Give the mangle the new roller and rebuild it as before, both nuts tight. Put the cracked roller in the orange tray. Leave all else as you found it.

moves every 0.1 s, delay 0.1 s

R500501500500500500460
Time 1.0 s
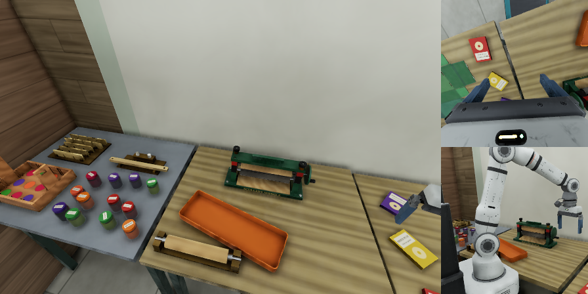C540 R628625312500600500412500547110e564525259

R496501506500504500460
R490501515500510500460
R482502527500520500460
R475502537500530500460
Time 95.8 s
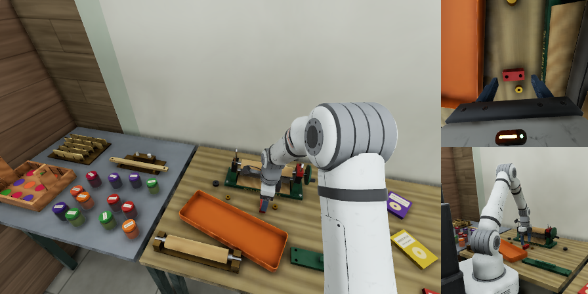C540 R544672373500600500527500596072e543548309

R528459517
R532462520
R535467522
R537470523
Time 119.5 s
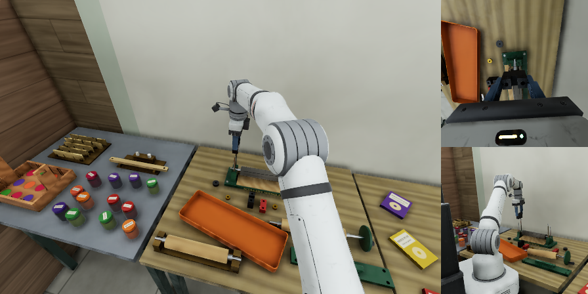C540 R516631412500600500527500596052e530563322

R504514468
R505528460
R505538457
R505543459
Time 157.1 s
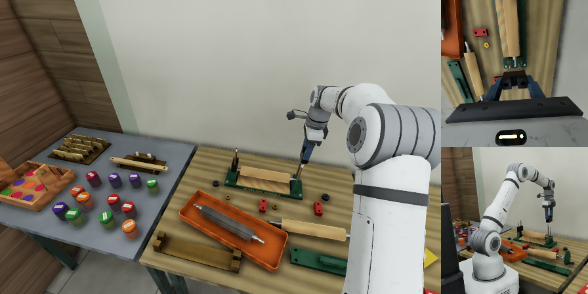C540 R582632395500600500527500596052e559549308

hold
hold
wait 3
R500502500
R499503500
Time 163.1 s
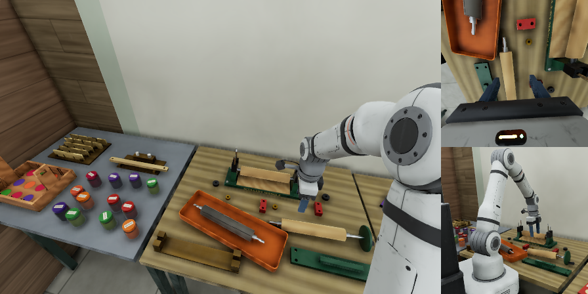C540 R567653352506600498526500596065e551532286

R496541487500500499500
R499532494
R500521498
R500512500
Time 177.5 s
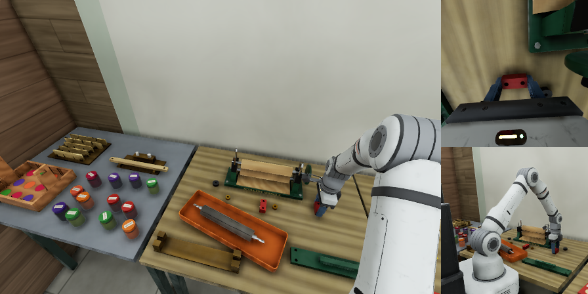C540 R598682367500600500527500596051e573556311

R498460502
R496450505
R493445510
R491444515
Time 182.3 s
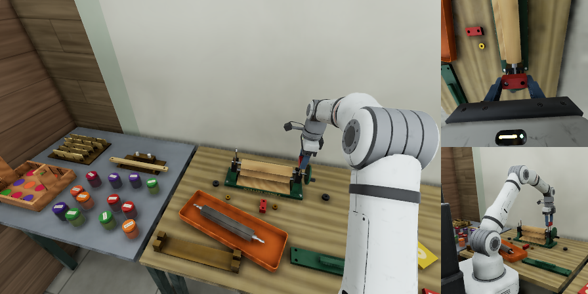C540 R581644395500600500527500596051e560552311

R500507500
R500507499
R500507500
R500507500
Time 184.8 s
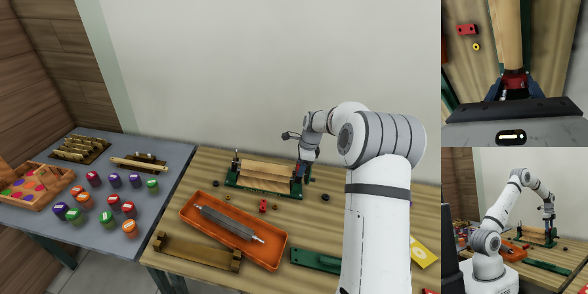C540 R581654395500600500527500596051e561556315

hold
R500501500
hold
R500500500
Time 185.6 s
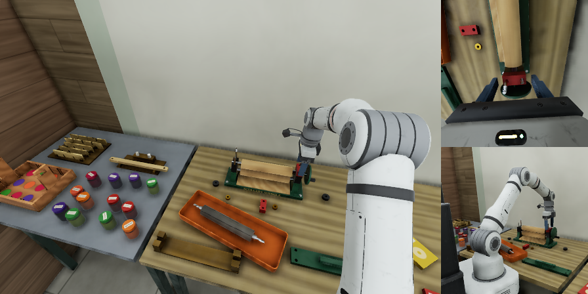C540 R581649395500600500527500596072e561554313

R475484484
R466503478
R460520475
R460529474
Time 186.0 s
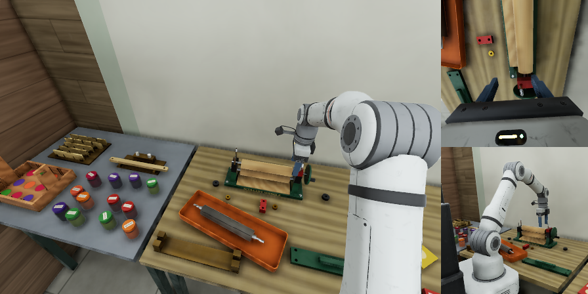C540 R570645388500600500527500596072e556547307

R460533474
R461534475
R462536476500500500500
R465537477
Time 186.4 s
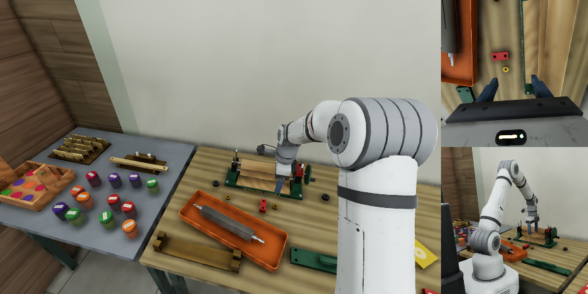C540 R553658379500600500527500596072e548544305

R473536482
R482533488
R491525494
R497516498
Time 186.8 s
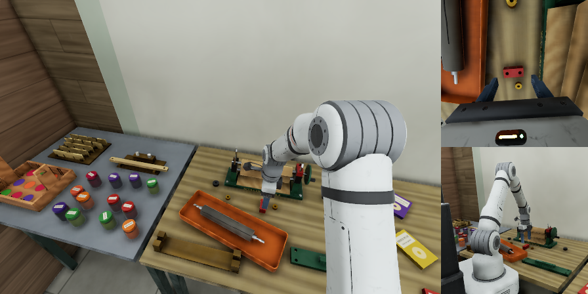C540 R543672372500600500527500596072e543547308

R499507499
hold
R500501500
hold
R500502500
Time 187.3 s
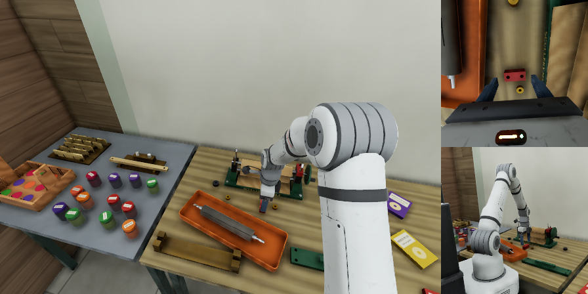C540 R543675372500600500527500596072e542548310

R500511500
R499520500
R500522500
R500517500
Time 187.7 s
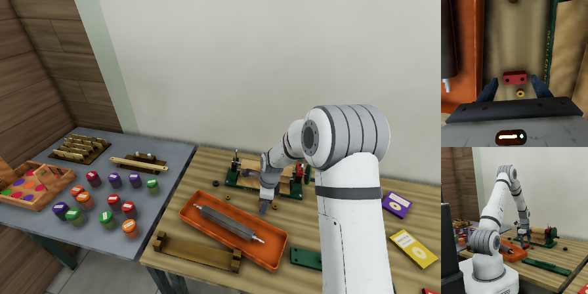C540 R542680372500600500527500596072e542550312

R500509500
hold
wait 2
R500501500500500500469
hold
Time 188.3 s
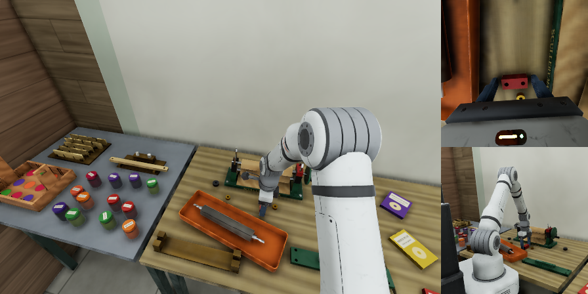C540 R542683372500600500527500596072e542553314

hold
hold
hold
hold
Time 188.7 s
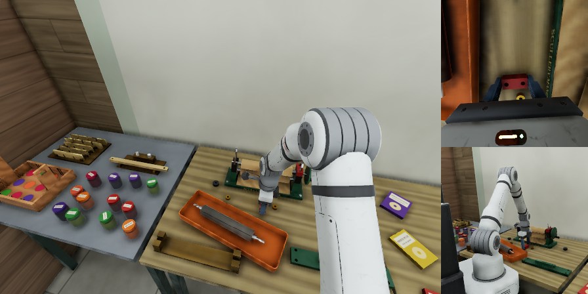C540 R542683372500600500527500596052e542553314

hold
hold
R500496501
R499486502
R495474507
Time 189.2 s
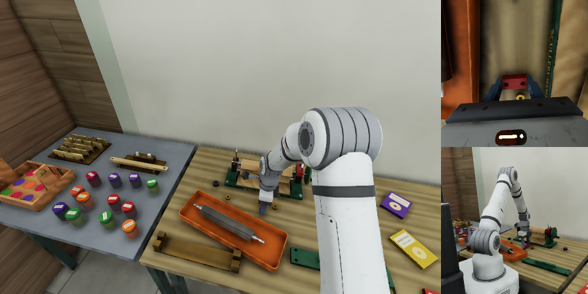C540 R542682372500600500527500596051e542553314

R489464515
R483459524
R480459529
R479460531
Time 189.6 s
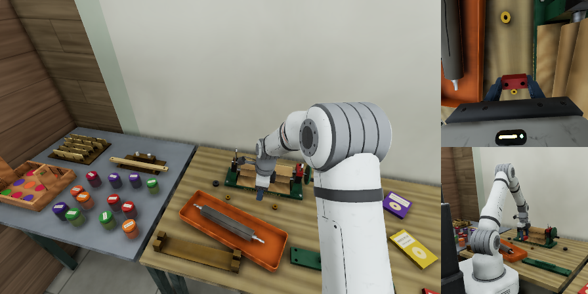C540 R538667380500600500527500596051e541548310

R478461532
R478461533
R477462534
R477463534
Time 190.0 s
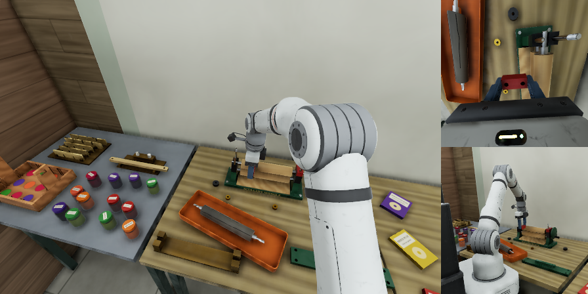C540 R529650393500600500527500596051e537550311

R476465535
R476470534
R479480531
R483492524
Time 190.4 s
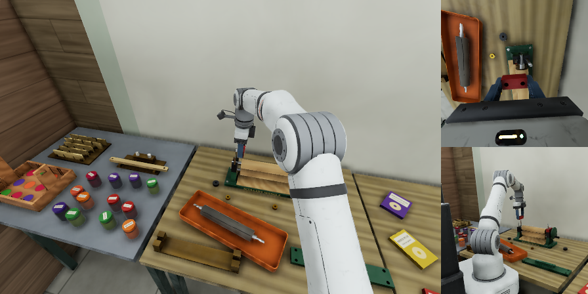C540 R520636407500600500527500596051e533557317

R490506515
R496513506
hold
R500504500
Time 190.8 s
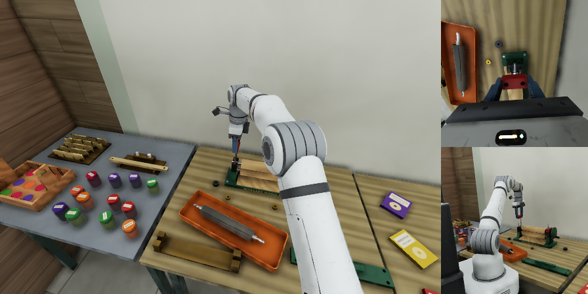C540 R516637413500600500527500596051e530564322

hold
hold
hold
hold
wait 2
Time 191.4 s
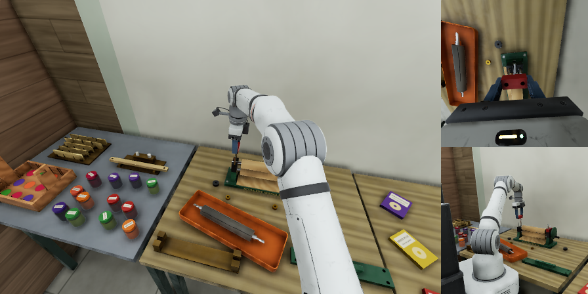C540 R516638413500600500527500596051e530565323

R500502499
R500503499500499500500
R500505500
R500507500
R500508500
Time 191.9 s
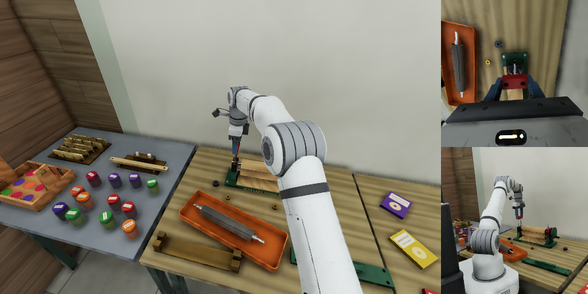C540 R516639413500600500526500597051e530565323

R500507499
R500506500
R500506500
R500507500
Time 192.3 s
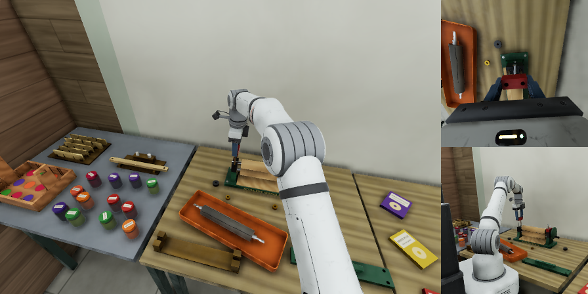C540 R516642413500600500526500597051e530565323

R500507500
R500507500
R500507499
R500507499
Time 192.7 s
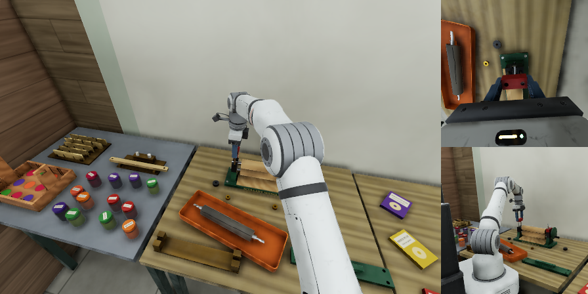C540 R516644413500600500526500597051e530566324

R500506500
R500506500
R500507500
R500507500
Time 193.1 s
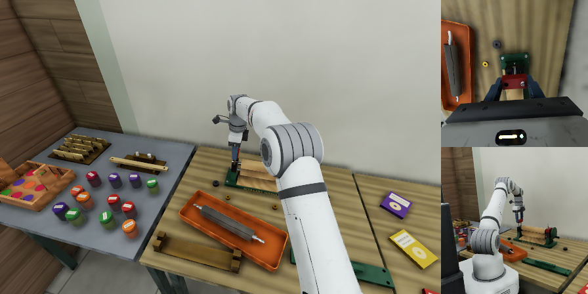C540 R516646413500600500526500597051e530566324

R500507500
R500507500
R500507499
R500507499
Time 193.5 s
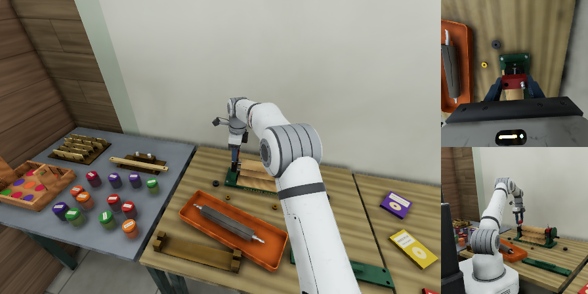C540 R516649413500600500526500597051e530567324

R500507500
R500507500
R500507500
R500507500
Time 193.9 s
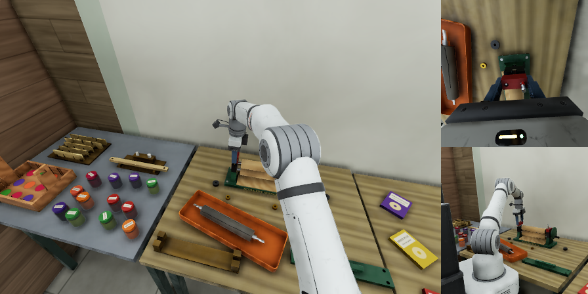C540 R516652413500600500526500597051e530568325

R500507500
R500507500
R500506499
R500506500
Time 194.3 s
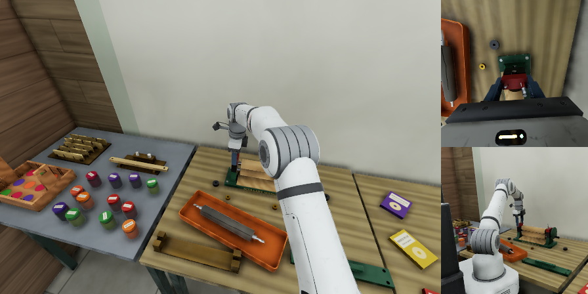C540 R516654413500600500526500597051e529569325

hold
hold
R500501500
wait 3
R500501500500500500513
hold
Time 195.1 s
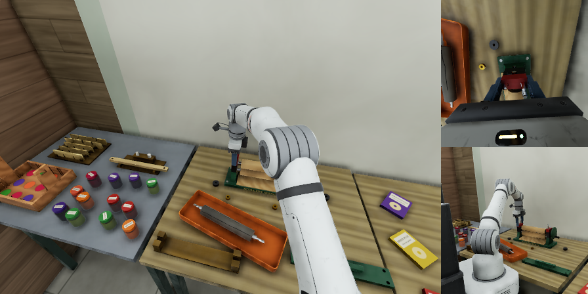C540 R516655413500600500526500597051e529569326

hold
hold
hold
hold
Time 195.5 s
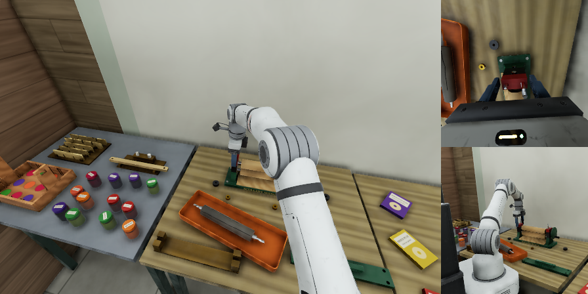C540 R516655413500600500526500597064e529569326

R500499500
R500491500
R500480499
R501466498
R502456496
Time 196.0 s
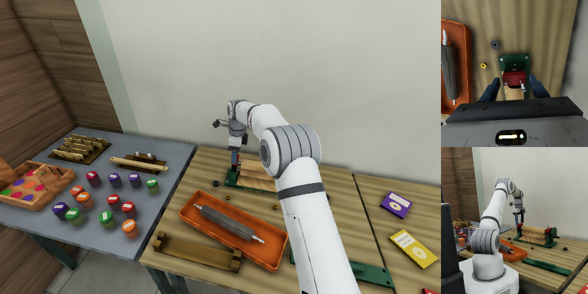C540 R516649413500600500526500597064e530568325

R507453491
R512457485
R519475475
R525494467
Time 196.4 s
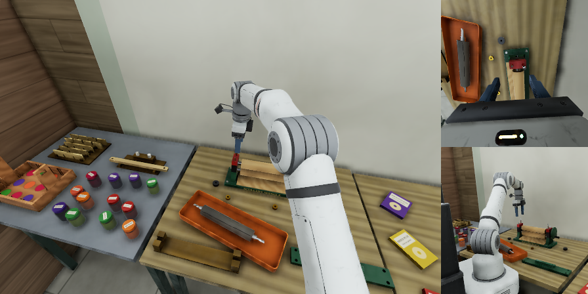C540 R519631409500600500526500597064e531559319

R529510460
R531517458
R531520457
R532520457
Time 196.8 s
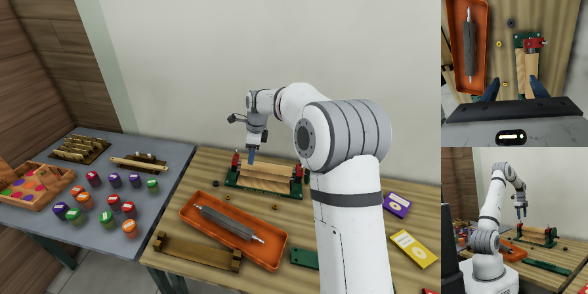C540 R531635392500600500526500597064e537546307

R532519457
R532519457
R531519457
R532520457
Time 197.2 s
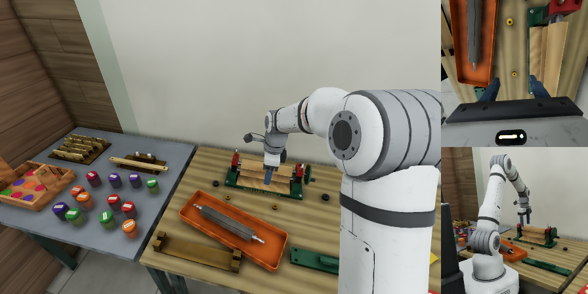C540 R544643374500600500526500597064e543538296

R532520457
R532520458
R531519458
R532519457
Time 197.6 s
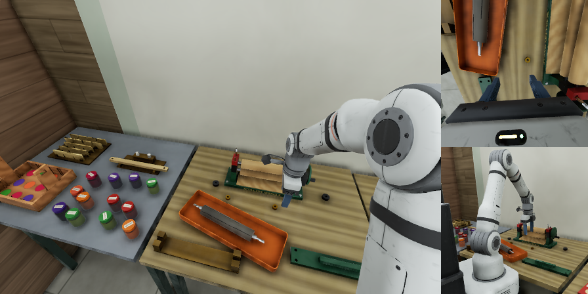C540 R556650356500600500526500597064e548533287

R532519457
R532520457500501500500
R531520458
R531520458
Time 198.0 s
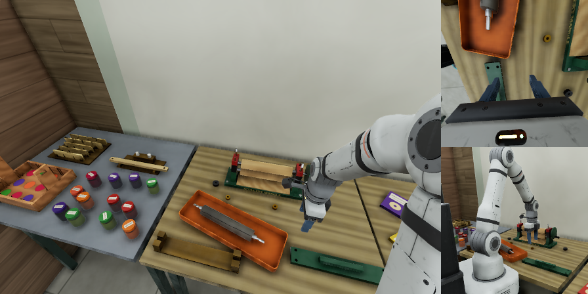C540 R569658338499600500527500596064e553530280

R531520458
R531521459
R525521466
R518520476
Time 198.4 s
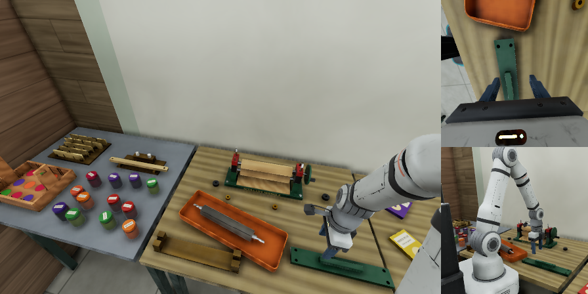C540 R581666321499600501527500596064e559529277

R509516488
R503512496
R500507499
hold
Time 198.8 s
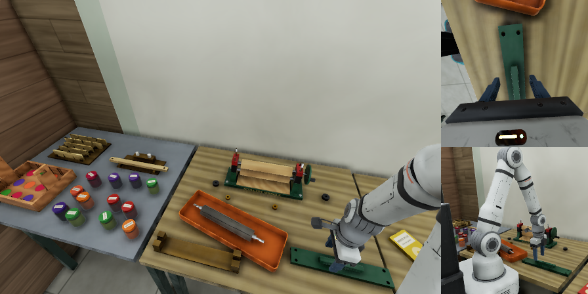C540 R584672316500600500527500596064e564531279

hold
hold
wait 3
R507505499500500500473
R514510497
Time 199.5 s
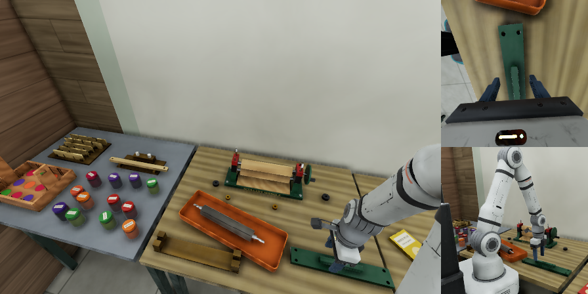C540 R584672316500600500527500596064e564531279

R519516496
R517519496
R510517498
R504513500
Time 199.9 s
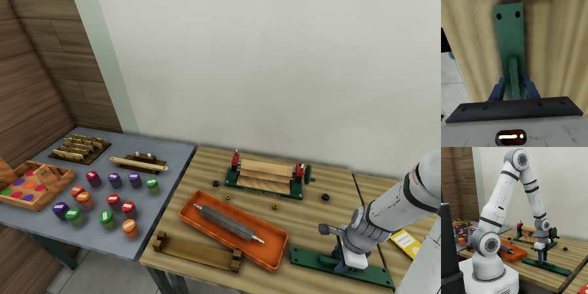C540 R591678314500600500527500596037e570535283

hold
R500503500
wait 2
R500501500500500500471
hold
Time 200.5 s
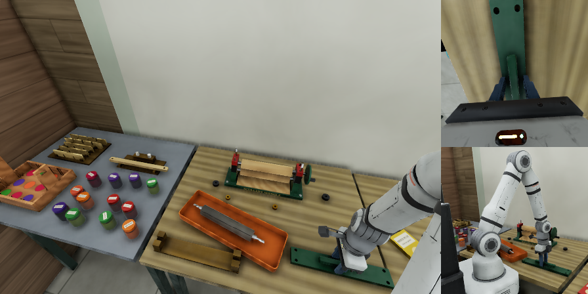C540 R591681315500600500527500596037e572537286

hold
hold
hold
hold
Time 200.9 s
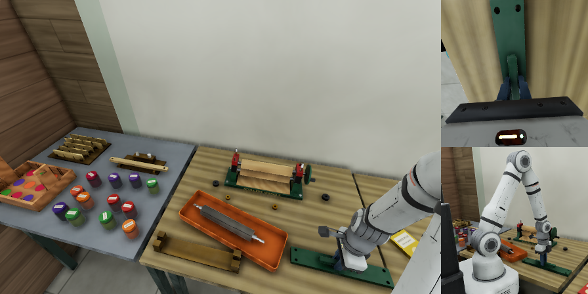C540 R591680315500600500527500596016e572537286

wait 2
R499495500
R499486502
R495475509
R489468521
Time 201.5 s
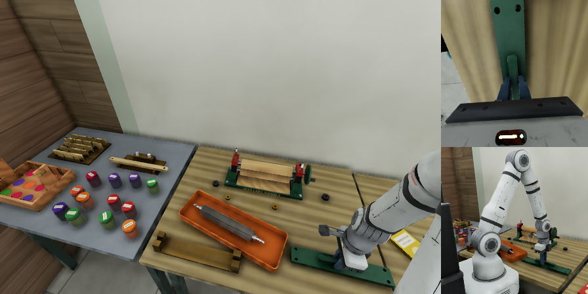C540 R591678315500600500527500596016e570535284

R483466532
R480468538
R479471541
R478474542
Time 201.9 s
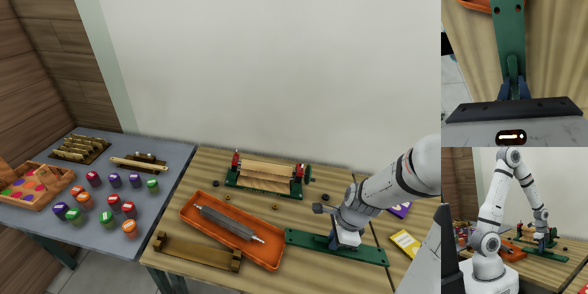C540 R586664326500600500527500596016e562531279

R477475543
R477476543
R477477543
R477478543
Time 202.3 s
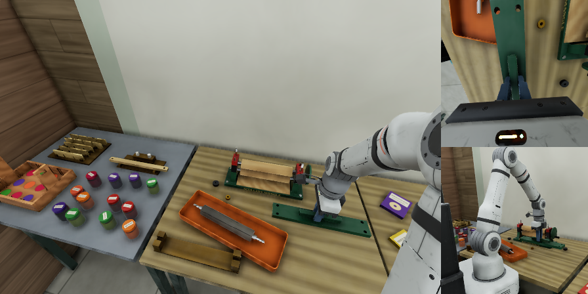C540 R577653344500600500527500596016e556531281

R477478544
R477479544
R476480544
R476480545
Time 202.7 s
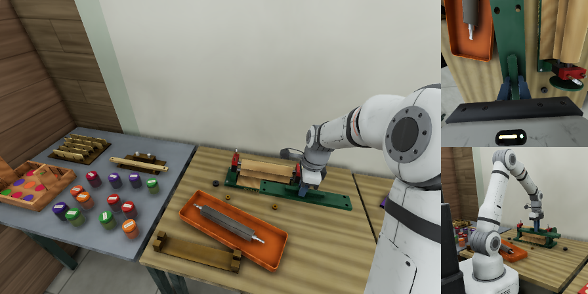C540 R568644362500600500527500596016e552533288

R476480545
R476481545
R476483545
R476485546
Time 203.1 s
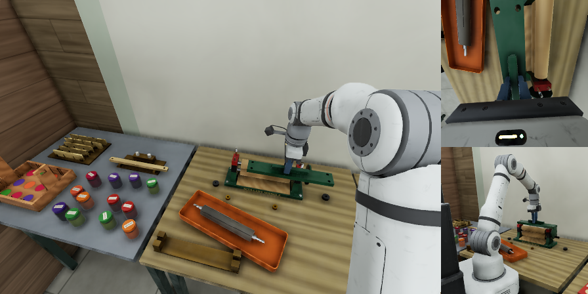C540 R558636381500600500527500596016e549539297

R476490545
R478495541
R483504532
R490512518
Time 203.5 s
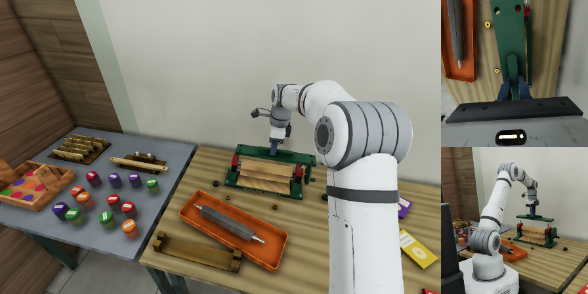C540 R549631400500600500527500596016e545549310

R496514507
hold
hold
hold
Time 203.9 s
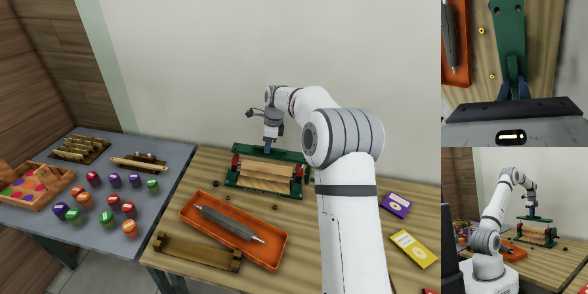C540 R547635405499600500527500596016e544554315

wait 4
R500501500
R500502500
R500504500
R500505499
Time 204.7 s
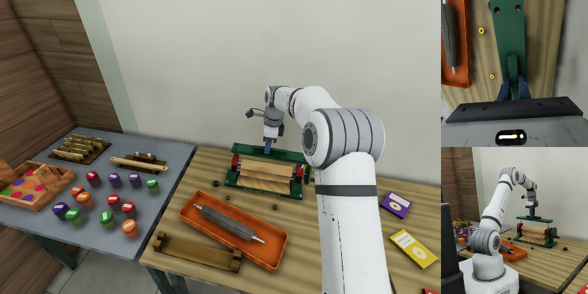C540 R547635405499600500527500596016e544554315

R500506499
R500506500
R500507500
R500507499
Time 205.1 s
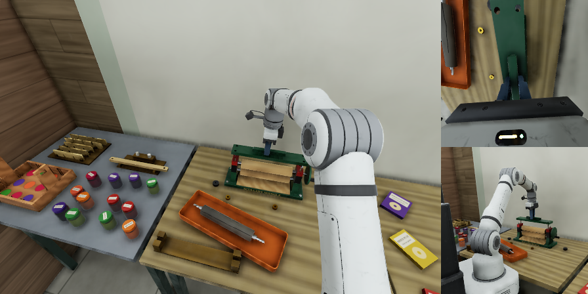C540 R547637405499600500527500596016e544554315

R500507499
R500506500
R500506500
R500506500
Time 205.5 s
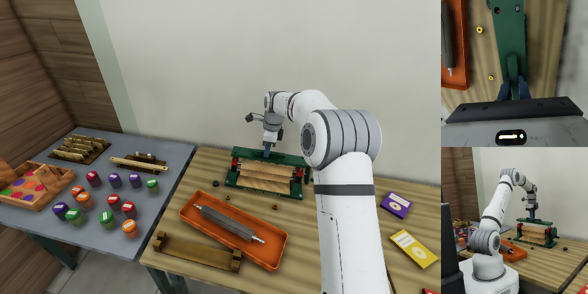C540 R547640405499600500527500596016e544555316

R500507499
R500507499
R500500500
hold
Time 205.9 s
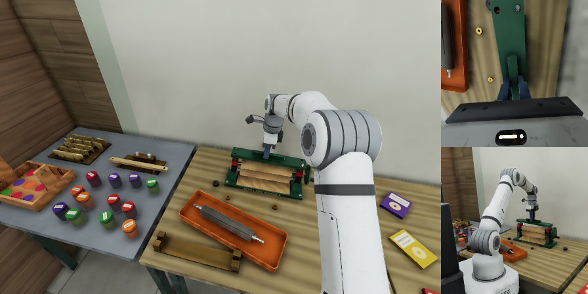C540 R546642405498600501527499596016e545555316

hold
hold
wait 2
R501500499
hold
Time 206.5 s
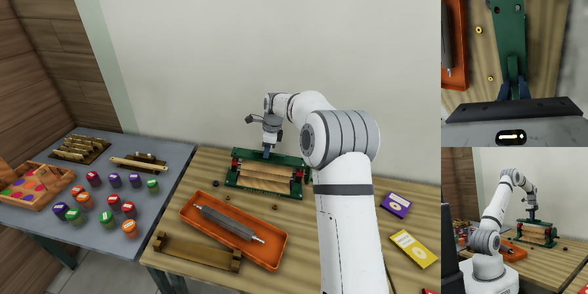C540 R546641405499600500527500596016e544555316

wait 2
R500501499
hold
R500502499
R500504500
R500506500
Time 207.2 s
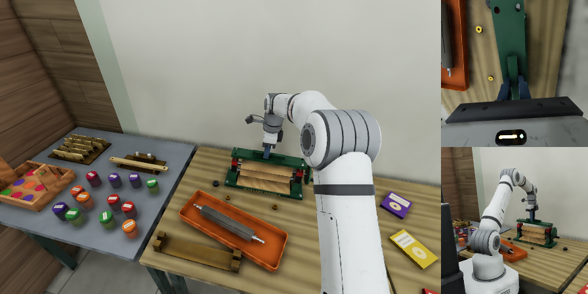C540 R547641404499600500527500596016e545555316

R500507500
R500506500
R500506500
R500506500
